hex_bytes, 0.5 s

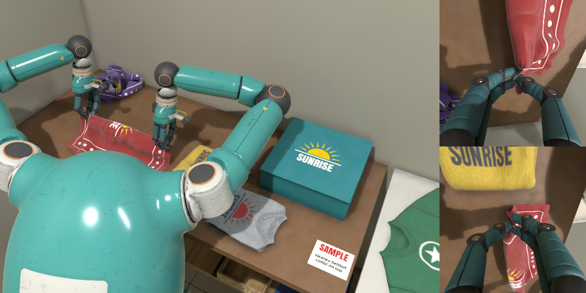R -166 825 906, -10 99 -12, -47 -16 -87, 0, tips 0 -9 146, 12 4 146, -12 3 147. L -440 826 1059, -7 99 -13, -45 -15 -88, 0, tips 0 11 145, 12 -2 146, -12 -2 146. Base. Camera 897, 0 68 74, 100 0 0

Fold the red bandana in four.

7F764C9086E682C80AFF280080080080080080080080080080E6489086FA7F97FBFFF800800800800800800800800800800800800
